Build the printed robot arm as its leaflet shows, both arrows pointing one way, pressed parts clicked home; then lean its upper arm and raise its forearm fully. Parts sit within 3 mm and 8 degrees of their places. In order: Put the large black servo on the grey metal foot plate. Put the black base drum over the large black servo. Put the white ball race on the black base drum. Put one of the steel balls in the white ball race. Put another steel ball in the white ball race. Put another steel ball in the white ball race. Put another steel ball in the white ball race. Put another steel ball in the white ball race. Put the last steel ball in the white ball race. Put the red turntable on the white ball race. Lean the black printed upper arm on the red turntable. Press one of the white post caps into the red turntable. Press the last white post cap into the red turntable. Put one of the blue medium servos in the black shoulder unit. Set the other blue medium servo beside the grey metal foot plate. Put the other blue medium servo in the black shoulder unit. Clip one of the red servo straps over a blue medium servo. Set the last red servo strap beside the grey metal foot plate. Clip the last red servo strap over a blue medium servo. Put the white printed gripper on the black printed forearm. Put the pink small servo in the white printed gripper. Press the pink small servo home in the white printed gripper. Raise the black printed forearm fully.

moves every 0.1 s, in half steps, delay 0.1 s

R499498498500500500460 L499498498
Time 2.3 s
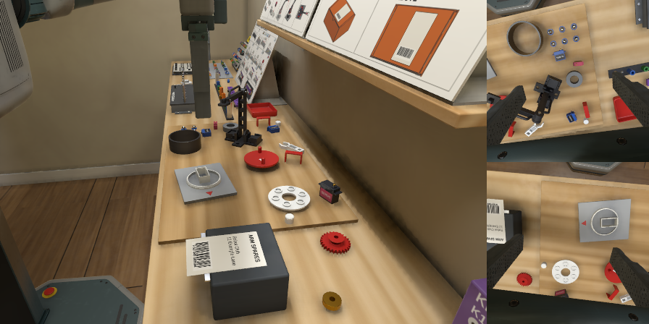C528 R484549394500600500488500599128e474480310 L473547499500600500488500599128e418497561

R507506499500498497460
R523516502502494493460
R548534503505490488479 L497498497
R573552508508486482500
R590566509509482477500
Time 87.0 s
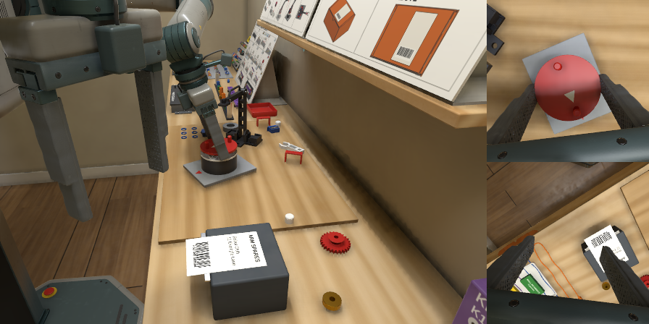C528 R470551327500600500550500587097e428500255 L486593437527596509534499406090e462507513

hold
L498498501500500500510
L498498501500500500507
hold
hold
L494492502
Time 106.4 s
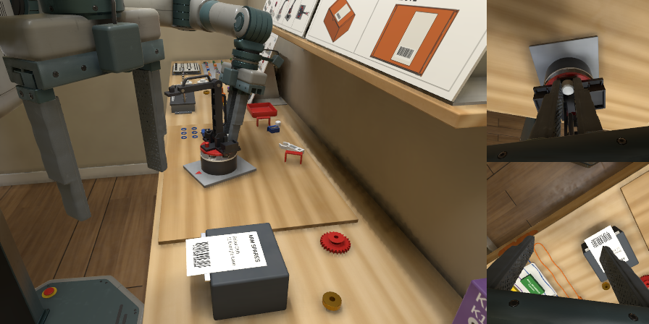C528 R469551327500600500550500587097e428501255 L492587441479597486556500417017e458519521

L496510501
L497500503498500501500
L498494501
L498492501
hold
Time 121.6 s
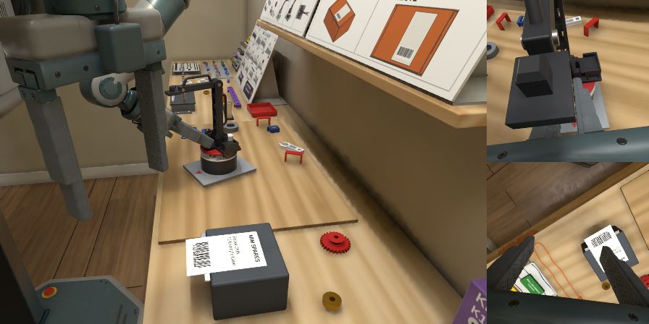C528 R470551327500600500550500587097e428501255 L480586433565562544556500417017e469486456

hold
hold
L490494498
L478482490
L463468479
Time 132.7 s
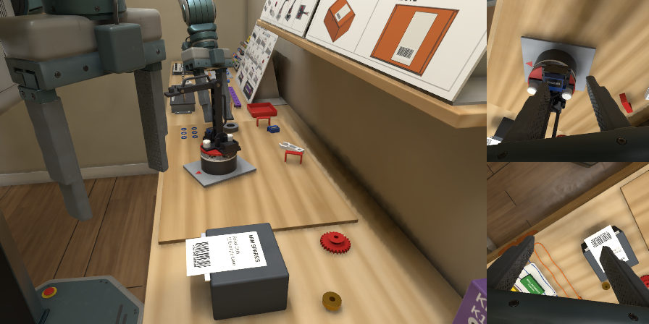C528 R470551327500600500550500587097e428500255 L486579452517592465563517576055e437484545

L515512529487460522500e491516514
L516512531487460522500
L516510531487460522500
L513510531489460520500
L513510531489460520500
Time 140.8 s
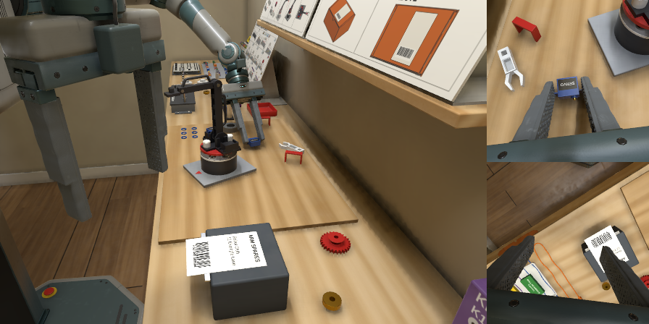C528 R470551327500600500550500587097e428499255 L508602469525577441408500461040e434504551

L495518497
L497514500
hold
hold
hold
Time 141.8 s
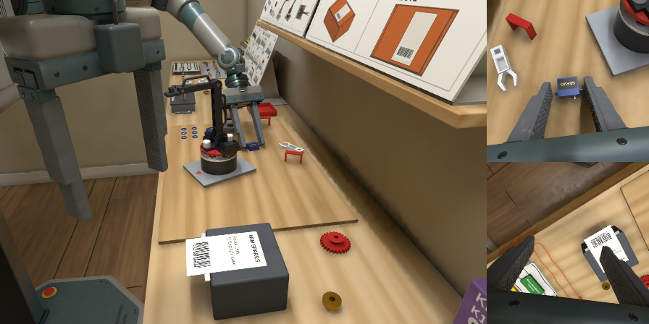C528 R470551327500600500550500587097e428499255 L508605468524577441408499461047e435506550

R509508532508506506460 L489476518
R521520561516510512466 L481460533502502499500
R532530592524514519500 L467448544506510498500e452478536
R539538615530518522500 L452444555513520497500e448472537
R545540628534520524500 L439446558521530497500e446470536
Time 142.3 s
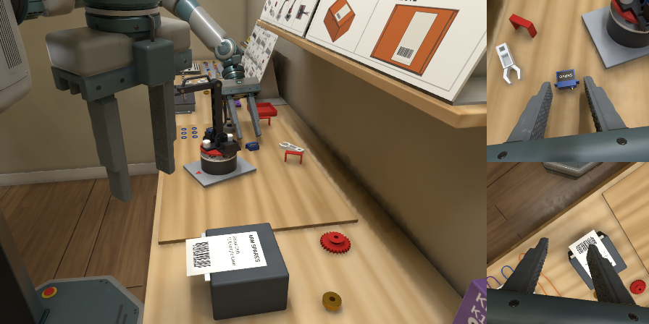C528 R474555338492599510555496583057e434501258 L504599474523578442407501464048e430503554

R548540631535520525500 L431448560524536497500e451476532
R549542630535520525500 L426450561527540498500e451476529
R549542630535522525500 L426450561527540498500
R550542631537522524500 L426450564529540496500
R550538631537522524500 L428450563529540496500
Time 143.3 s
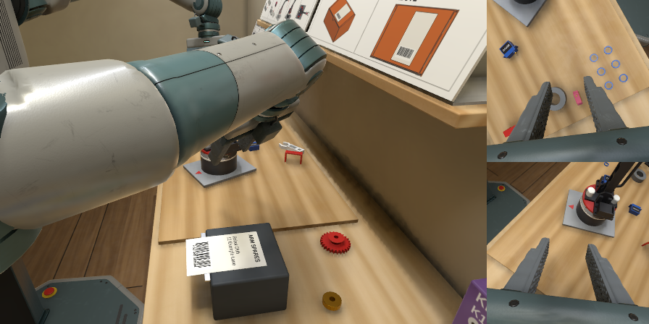C528 R495573394469573561581487557055e462521284 L475578500504595469403510520048e405492567

R555528630528520523500 L430448563528540499500
R555526630526520520500 L430446563528540499500
R555524630524520522500 L430446563527540498500
R555522630524520522500 L430446563527540498500
R548524628516518518500 L436452558526536499500
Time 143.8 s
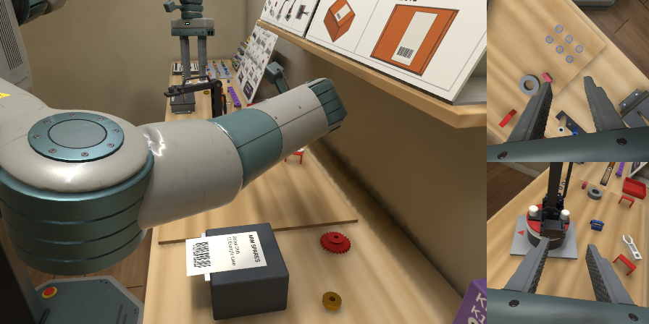C528 R507579421467553578590493543055e471535304 L461567514500599488413506549048e393490571

R532530628504514510500 L448462547521530500500
R512540627489508502500e534502616 L465474533516520500500
R498546626478502496500e537478622 L481484514
R487550622470498489500
R482552619465496488500
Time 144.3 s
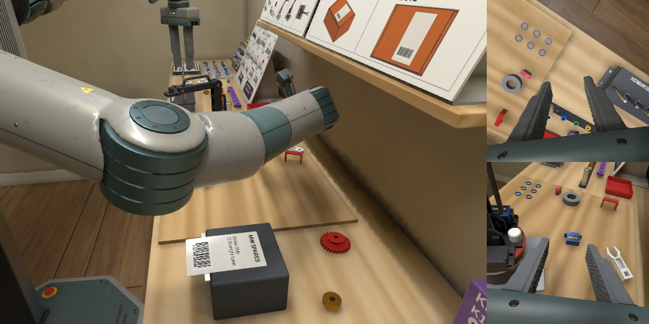C528 R512587449469553579593499538055e478541328 L452561522500600500423500564048e384491573

R480552605471496488500
R480548578481498493500
R484538546
R490522519
hold
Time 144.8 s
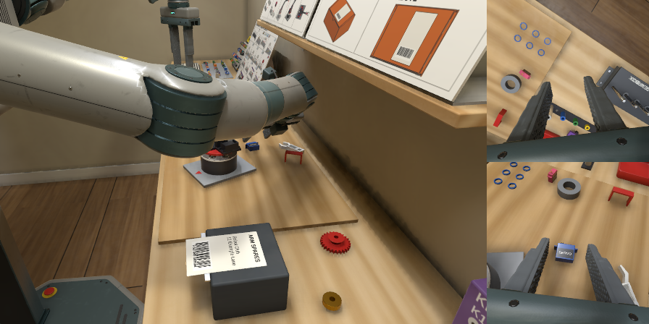C528 R508598467470567568592500540055e481537351 L452561522500600500423500564048e384490573

L499498498
hold
hold
hold
hold
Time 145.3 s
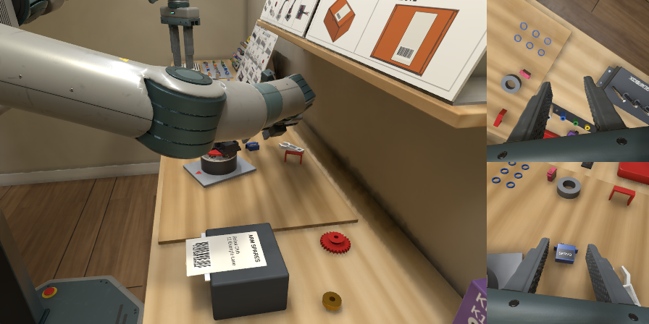C528 R508598468471567568592500540055e481538352 L452561523500600500423500564048e384490573

R499496496
hold
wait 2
R492510507
R489522515500502500500
R486530520
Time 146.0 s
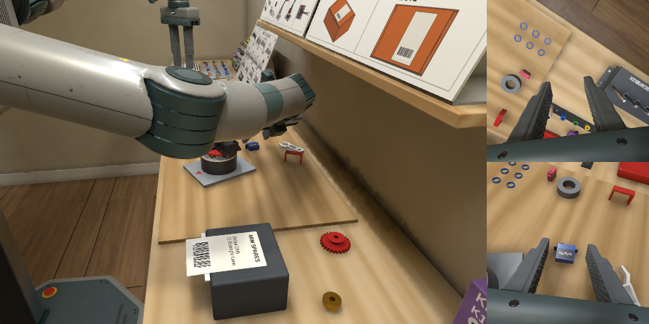C528 R508598468471567568592500539055e481538352 L452561522500600500423500564048e384490573

R487526519
hold
R495506504
hold
R499498498502500499473
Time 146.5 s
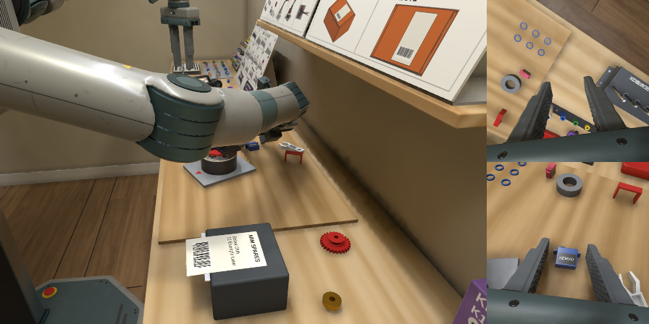C528 R506603471471567568592500539055e480541355 L452561523500600500423500564048e384490573

hold
hold
hold
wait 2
R503490482
R508480464
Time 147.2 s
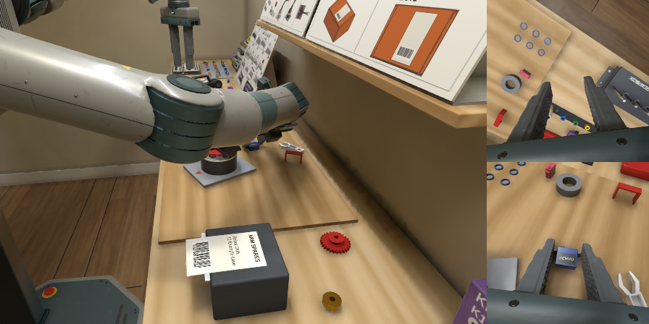C528 R506604471471567569592500539039e480541355 L452561522500600500423500564048e384490573

R513466439499504498500
R509456418499506498500
R504448401497512497500
R498440391499512498500
R495434388497512500500
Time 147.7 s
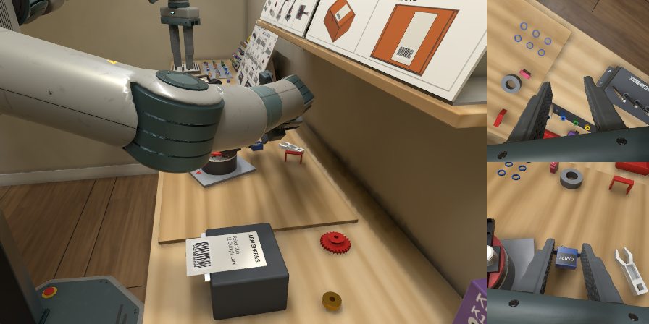C528 R509596457476568569594498534039e481536341 L452561522500600500423500564048e384490573

R489430390497508500500e489444390
R477420403497500500500
R460408421500490500500
R443398446501476502500
R430392468504466505500
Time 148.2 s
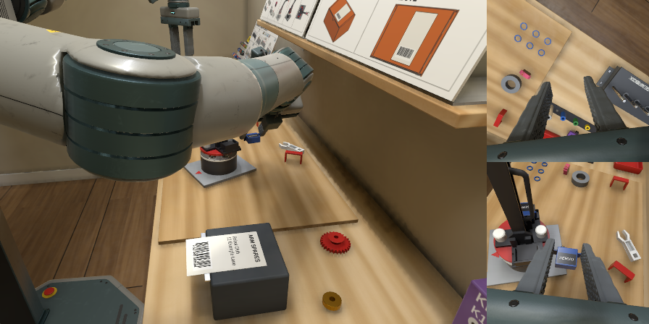C528 R505580436478569569595498532039e479524317 L452561522500600500423500564048e384490573

R423400485504458505500
R425422493502458506500
R445486498504470505500
R470550499e502534517
R489582499e498548513
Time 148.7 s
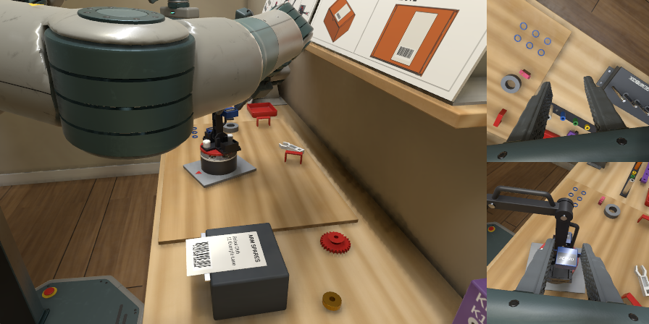C528 R491566433460567562584499555039e479518315 L452561523500600500423500564048e384490573

R497572497 L499496496
R499544498
R497520497499500498500
hold
R499498498
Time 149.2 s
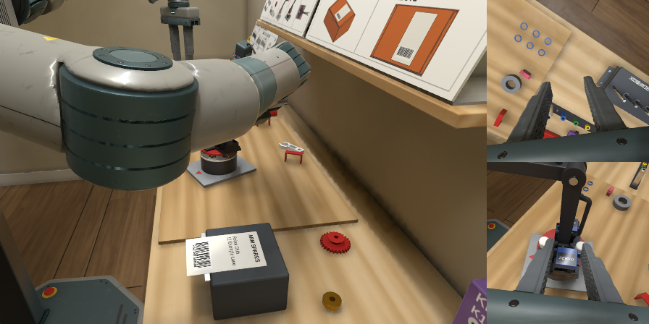C528 R490578433459566562583500555039e478526316 L452561522500600500423500564048e384490573

hold
hold
hold
R497500500503498500500
R496504501504496502500
R496512501
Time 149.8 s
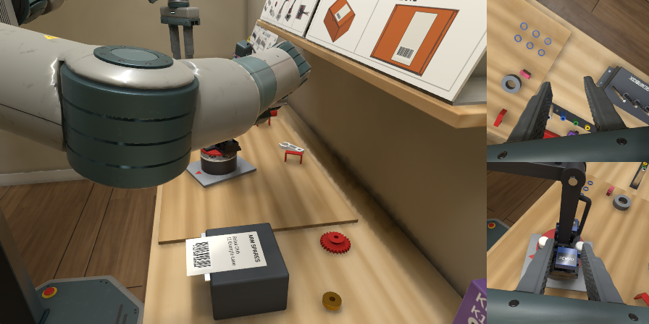C528 R491578433458566562583499556039e479525316 L452561522500600500423500564048e384490573

R497516500
R499520498
R497520497
hold
hold
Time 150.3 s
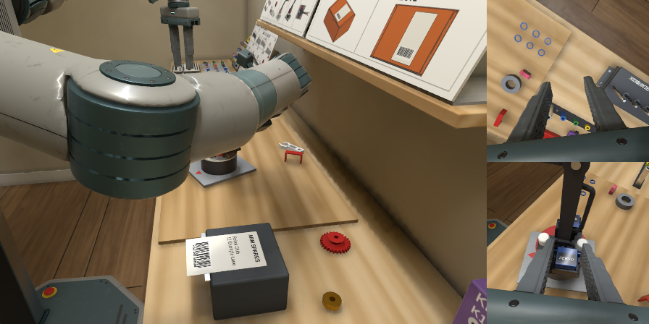C528 R490582434457565562582500557039e478529317 L452561522500600500423500564048e384490573

R499500498
hold
hold
R499498498
R499496498500500500510
R499496498500500500506
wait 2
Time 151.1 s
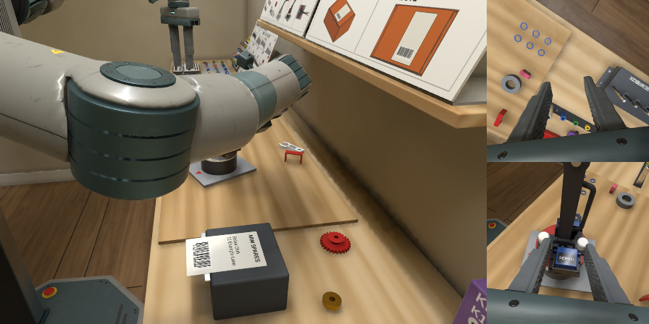C528 R490582434457565562582500557045e478529317 L452561522500600500423500564048e384490573

R497494497
R497478497
R500460497500502500500
R514454501499512498500
R530464503496524498500
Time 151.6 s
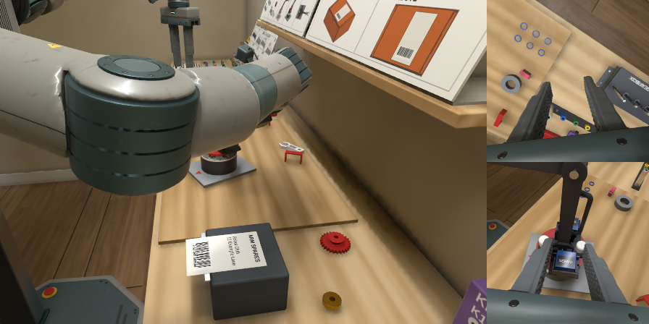C528 R491578434457565563583500556045e478528317 L452561522500600500423500564048e384490573

R545484503493536498500
R556500504492542499514
R566516506492546499500
R573526511493548498500
R578536514493548498500e507486515
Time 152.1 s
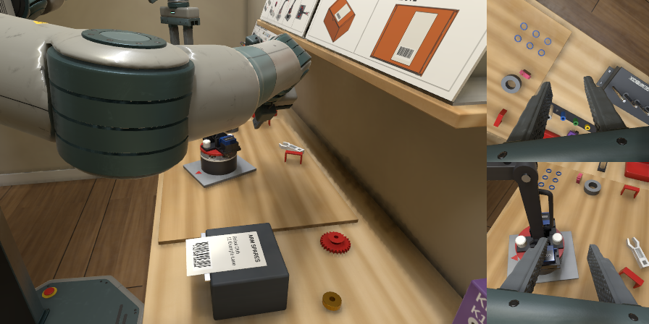C528 R502577435476569568595502532059e478522314 L452561522500600500423500564048e384490573

R581544517492548497500
R586550520490548498500
R589554520492548497500
R589556520492548497500
R587554517492546497500
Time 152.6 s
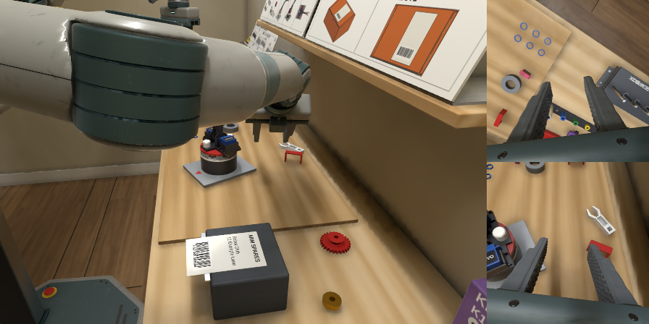C528 R520587440500574568600502497059e480519319 L452561522500600500423500564048e384490573

R573544516493540498500
R556534512495530497500
R532520506496518498500
hold
hold
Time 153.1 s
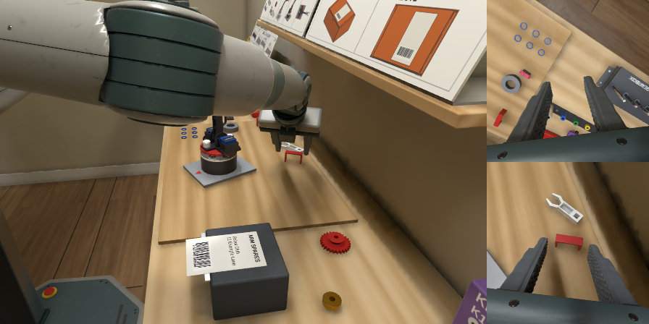C528 R533595443516576562597500474059e483518329 L452561522500600500423500564048e384490573

hold
hold
hold
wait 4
R498510507
R500522516500502500500e503512524
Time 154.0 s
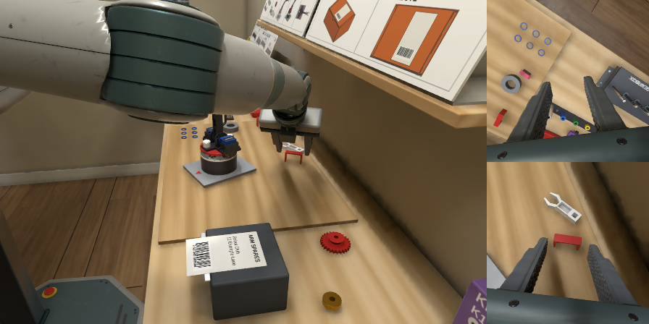C528 R533596443517577562596500474059e483518329 L452561522500600500423500564048e384490573

R503534524e504522539
R505536527
R505530524
R503522519
R502512509
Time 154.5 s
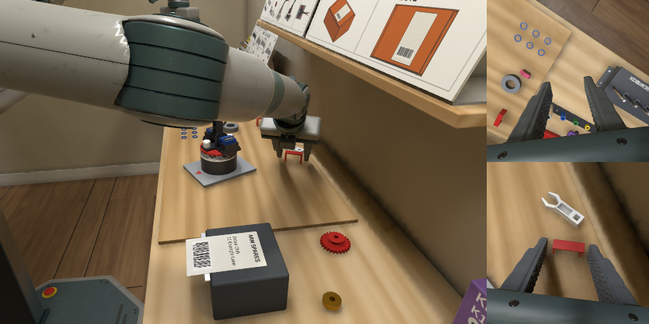C528 R534603448517577562596500473059e484521335 L452561522500600500423500564048e384490573

hold
hold
hold
R497496500502500499473
hold
hold
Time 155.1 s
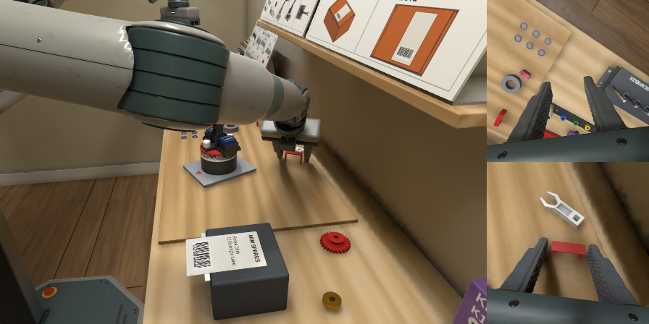C528 R535604449517577562596500473054e484523337 L452561522500600500423500564048e384490573

R497498497
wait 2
R494484487500498500500
R483470475500496500500
R464452462500484500500
R439446455500472500500
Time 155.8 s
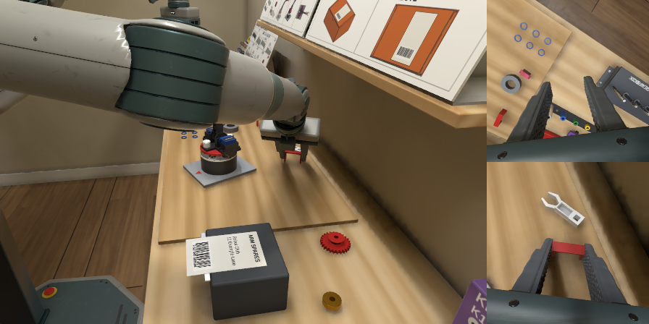C528 R534602448517576562596500474044e484522335 L452561522500600500423500564048e384490573

R425442451500462500500
R416440449501456502500
R414440450501454502500
R411440450501452502500
R411442450501452502500
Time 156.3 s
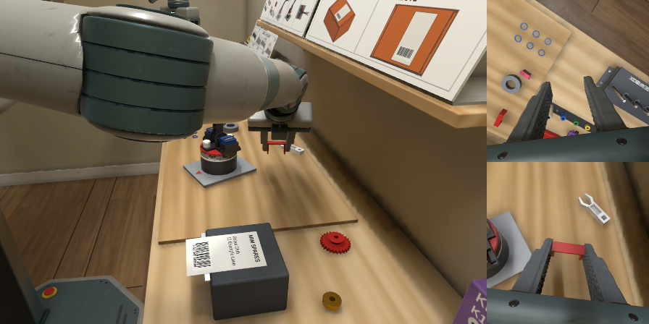C528 R520590438502576565600499498044e481518320 L452561522500600500423500564048e384490573

R411442450501452502500
R414444453501452502500e490486467
R419448462500452500500
R426462482500452500500
R436476503500454503500
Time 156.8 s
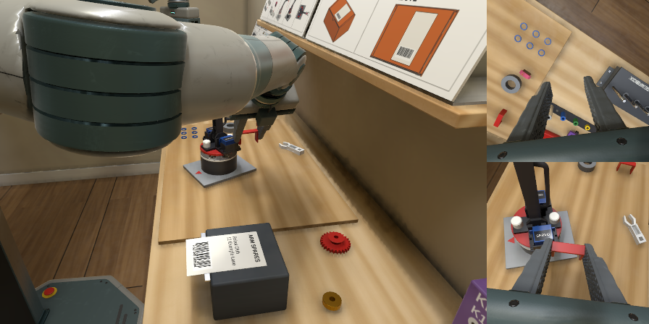C528 R502579428480576562595499532044e478516310 L452561522500600500423500564048e384491573

R450490519500462503500
R467500523501472502500
R480502517500484500500
hold
hold
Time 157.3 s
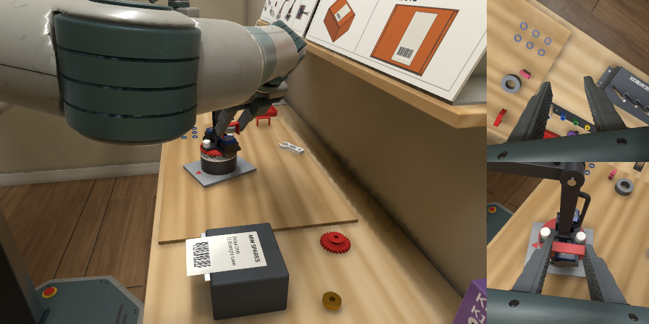C528 R492577431464576555584500555044e480517317 L452561523500600500423500564048e384491573

hold
hold
R497510500502500499500
R497520500503500500500
R499532498
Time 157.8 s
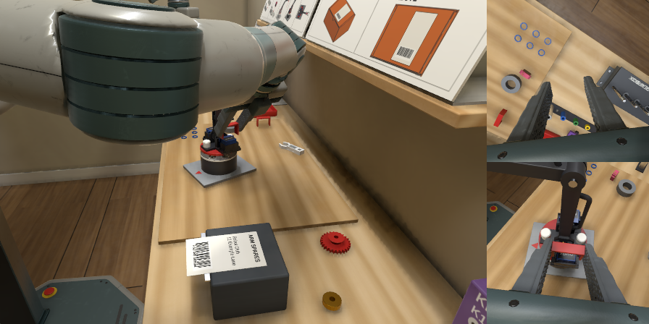C528 R492577431464576554583500556044e480517317 L452561522500600500423500564048e384490573

R500534497
R499532498
R497528500
R499516498499500498500
hold
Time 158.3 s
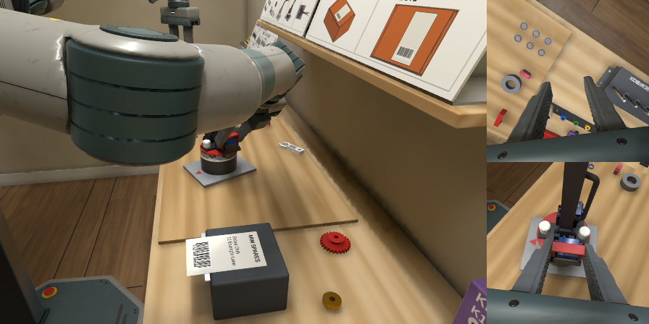C528 R492584431464575555583500556044e480522318 L452561522500600500423500564048e384490573

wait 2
R497506500
R497510500499500498500
R496516501497500497500
R496518501
R496520501
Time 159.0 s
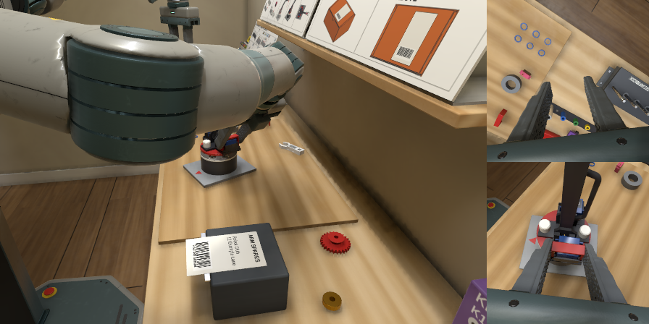C528 R492585431464576554583499556044e480522318 L452561522500600500423500564048e384490573

R496516501
R497508500500500500500
R497500497501500502500
R497494497
R497492497
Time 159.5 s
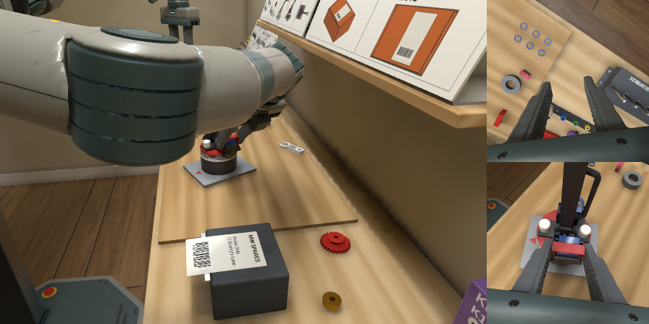C528 R492585431464576554583500556044e480522318 L452561522500600500423500564048e384491573

hold
R497492497503500500500
hold
hold
R499492498503500500510
R499492498503500500506
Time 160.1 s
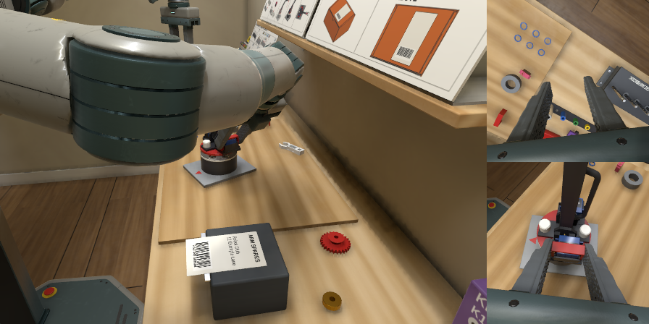C528 R492585431464576554583500556044e480522318 L452561522500600500423500564048e384491573

hold
hold
R497496497 L502500499500502500481
R501480492 L517510496502508499500
R505462485 L540522491503514495500e540484489
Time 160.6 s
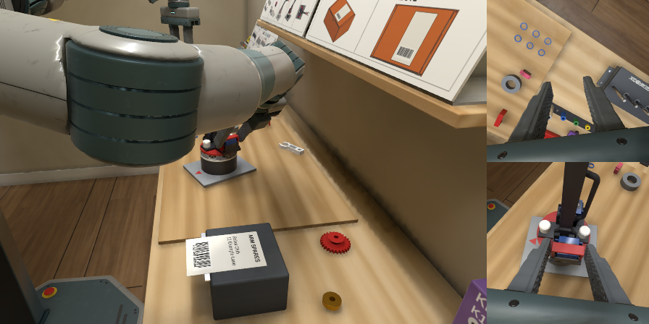C528 R492584431464575555583499556050e480522318 L453561522500600500423500564031e384490573

R509444474 L573538487506522492500e566476482
R509436458496502498500 L599552483508530488500
R499444426490504495500e485442447 L616562481509536486500
R492456396483508493500 L622566479508538485500
R482468373479510491500 L623566480508538485500
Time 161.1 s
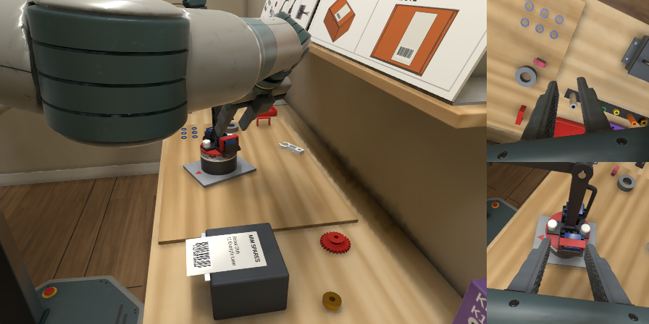C528 R494573422466578553584499554050e479515312 L471571520506600504437501577029e398487569

R478472362477510491500 L622566479507538483500e598512457
R479474360477510491500 L625566479508538482500e595514454
R480472361477512491500 L625568479508538482500
R481472360477512491500 L625566479508538482500
R480472358477512491500 L620564480508538485500
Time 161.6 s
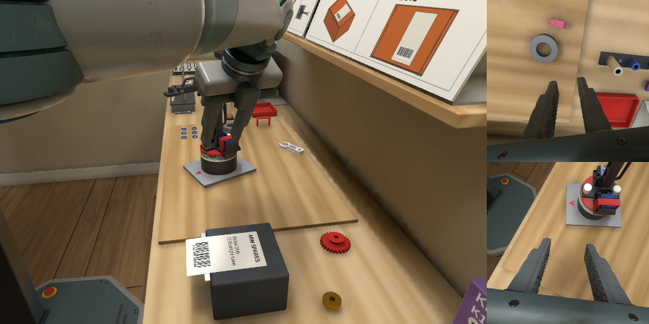C528 R490567394476588542588501547050e468503291 L497586516518598506461501592029e419489560

R479474360477510491500e433462423 L602552483507532486500
R479472360475510490500 L578540486505524488500e557526461
R479472360475510490500 L546522492503514492500
R479470360475512490500 L520508496
R479472360475512493500
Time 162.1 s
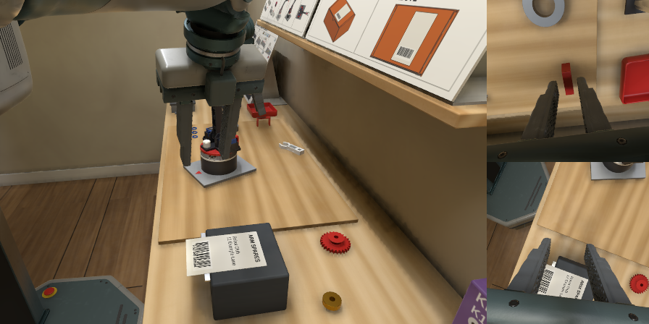C528 R486561364486595529592502539050e453495273 L516596513526596506479500598029e432495552

R479472360475512493500
R480472358474510491500
R480472358474510491500
R481470360475510490500
R480470364477512491500
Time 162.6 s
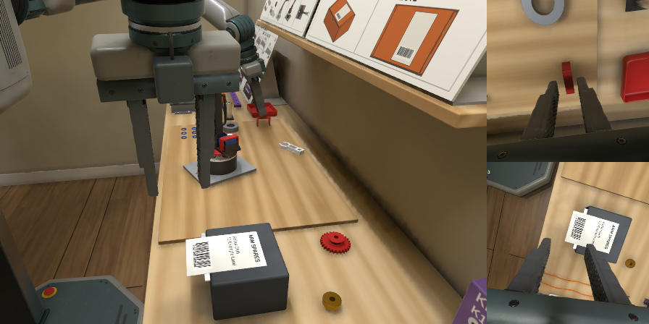C528 R482556334495599513595501530050e435494259 L516596513527596506479500598029e433496551

R482474385479510491500
R485480412482508494500e455498478
R492488448e478498490
hold
hold
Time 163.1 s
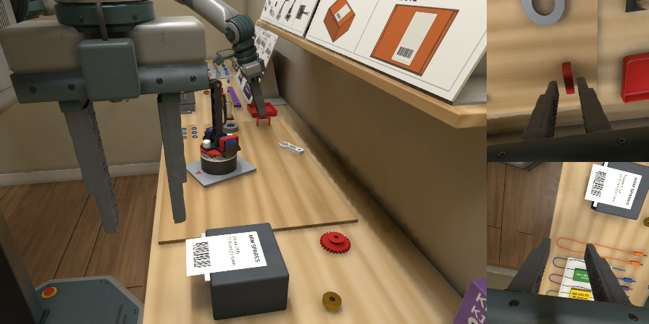C528 R479552314500600501597499524050e421495252 L516596513527596506479500598029e432496551

hold
hold
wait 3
R497498503 L497498503
hold
hold
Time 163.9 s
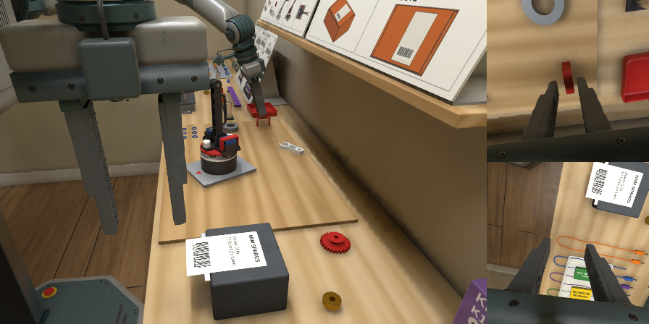C528 R479552314500600500597500524050e421495252 L516596513527596506479499598029e432496551

hold
R498498501 L503516503499500498500
L510532505
L510540505
L511534504
L504520502
